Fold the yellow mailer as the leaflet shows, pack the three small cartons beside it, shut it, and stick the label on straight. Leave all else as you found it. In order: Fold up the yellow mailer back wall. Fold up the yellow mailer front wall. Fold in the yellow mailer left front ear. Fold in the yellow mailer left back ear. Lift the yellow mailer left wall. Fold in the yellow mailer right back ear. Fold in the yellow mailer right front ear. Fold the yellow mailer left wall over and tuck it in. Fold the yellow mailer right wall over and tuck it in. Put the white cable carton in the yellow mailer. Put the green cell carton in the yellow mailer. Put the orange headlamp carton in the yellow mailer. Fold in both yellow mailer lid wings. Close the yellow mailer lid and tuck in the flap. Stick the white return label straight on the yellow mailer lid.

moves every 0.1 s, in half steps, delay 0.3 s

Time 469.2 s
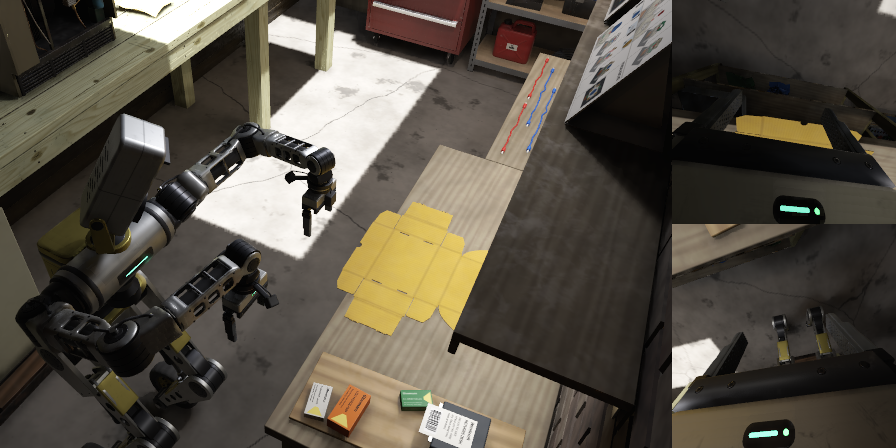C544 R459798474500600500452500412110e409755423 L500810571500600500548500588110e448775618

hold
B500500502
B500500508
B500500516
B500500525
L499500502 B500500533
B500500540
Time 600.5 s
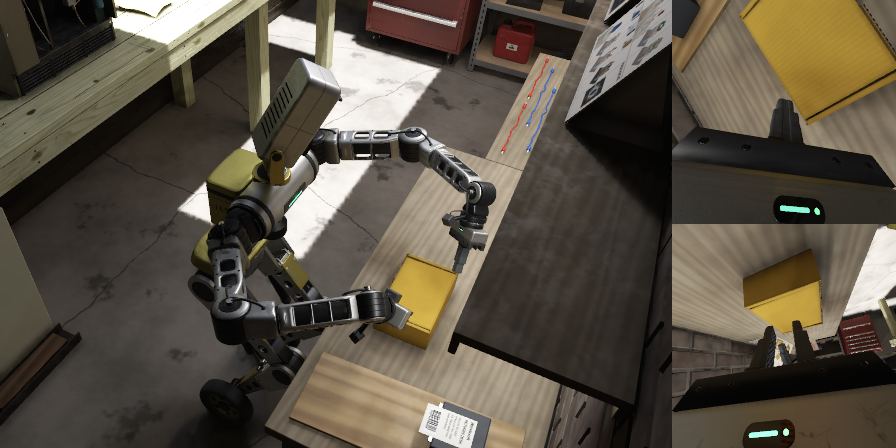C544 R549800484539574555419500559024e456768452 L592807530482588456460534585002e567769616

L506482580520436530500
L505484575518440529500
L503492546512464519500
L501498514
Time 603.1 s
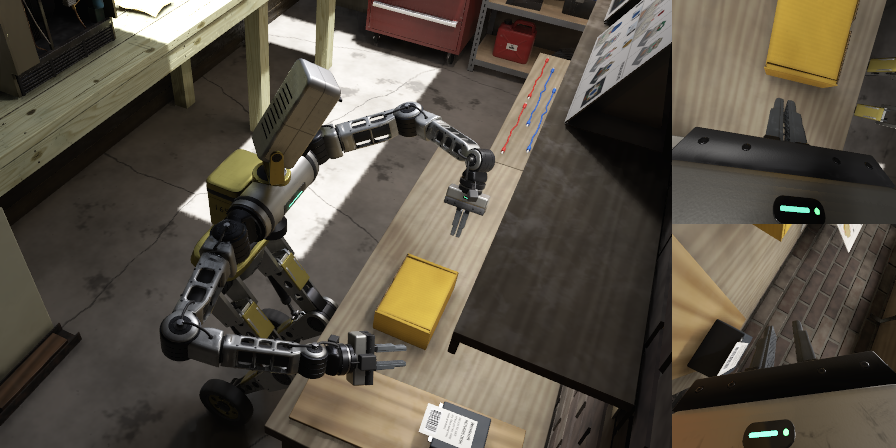C544 R550801452597518515505420560024e425784452 L594802554481591462410500544004e565763634

R502508462543546498500
R501512463543546498500
R501518463539544497500
R502544450529532498500
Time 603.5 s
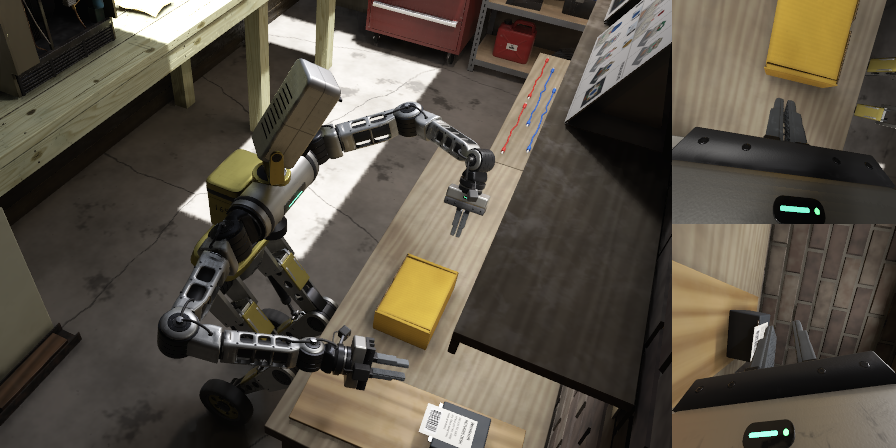C544 R551802443598515486518405526024e426780452 L594802554481591462410500544004e565763634

R503566439519520499500
R502548457
R501516487
hold
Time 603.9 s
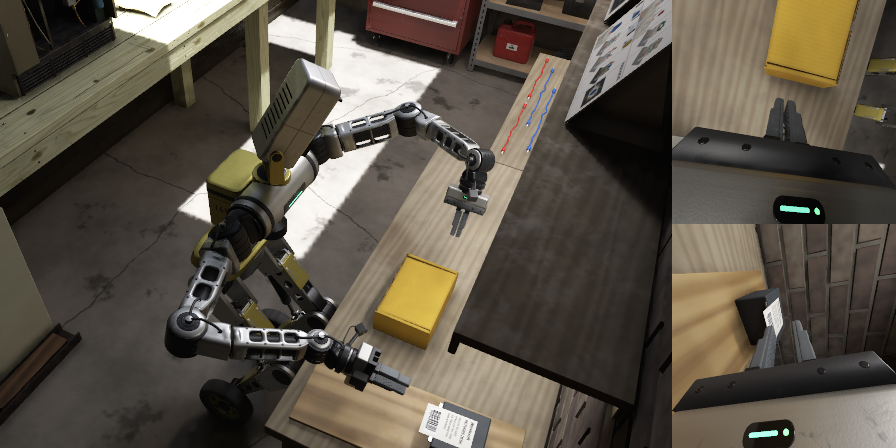C544 R551808435591520465520402497024e430780451 L594802554481591462410500544004e565763634

R500500500500502500500
hold
hold
R515504495
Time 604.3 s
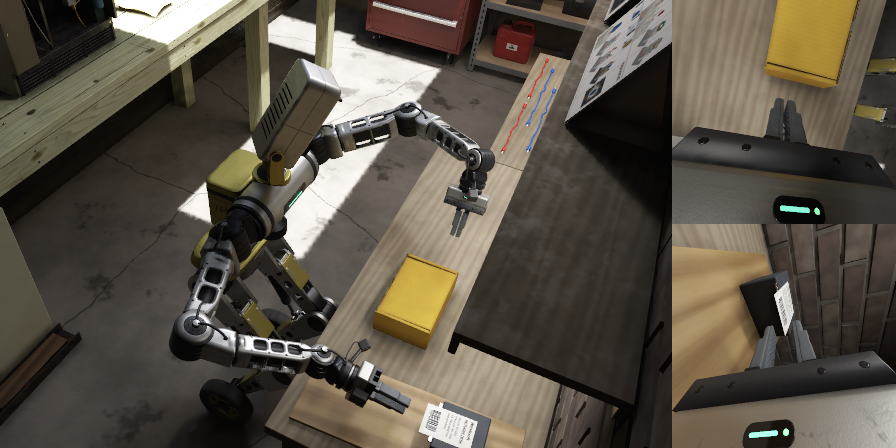C544 R551814429590521462519402492024e433781450 L594802554481591462410500544004e565763634

R530508488
R537512485
R535510484
R534508485
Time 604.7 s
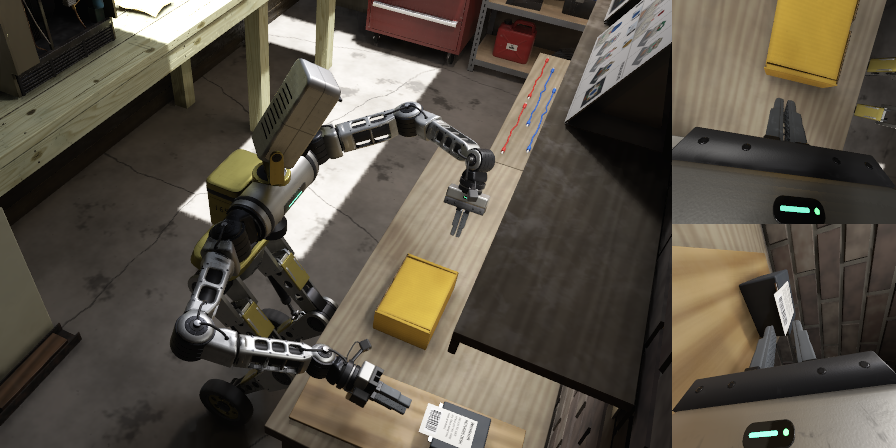C544 R553814428590521461519402492024e436781450 L594802554481591462410500544004e565763634

R533506487
R521502492
hold
hold
